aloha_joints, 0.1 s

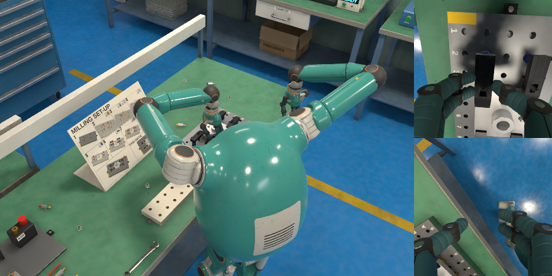R joints 66 113 -68 132 101 -71 -144, 281 -399 159, 1 1 -100, -100 0 -1, 42, tips 0 -30 146, 12 28 146, -12 29 147. L joints 94 23 -81 92 -89 79 116, 378 -69 95, -3 -4 -100, 88 48 -5, 20, tips 0 20 145, 12 -17 147, -12 -17 146. Torso joints 489. Base. Camera -839 592 1311, 67 -35 -66, -45 -89 1
[1.640, 0.403, -1.420, 1.609, -1.552, 1.387, 2.026, 0.16, 0.000, 0.020, 0.145, 0.012, -0.017, 0.147, -0.012, -0.017, 0.146, 1.155, 1.971, -1.186, 2.307, 1.762, -1.241, -2.512, 0.33, 0.000, -0.030, 0.146, 0.012, 0.028, 0.146, -0.012, 0.029, 0.147, 0.489, 0.000, 0.000, 0.000]

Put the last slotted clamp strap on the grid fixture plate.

[1.633, 0.399, -1.426, 1.606, -1.560, 1.381, 2.025, 0.04, 0.000, 0.004, 0.139, 0.012, -0.004, 0.142, -0.012, -0.005, 0.142, 1.155, 1.971, -1.186, 2.307, 1.762, -1.241, -2.512, 0.33, 0.000, -0.030, 0.146, 0.012, 0.029, 0.146, -0.012, 0.029, 0.147, 0.489, 0.000, 0.000, 0.000]
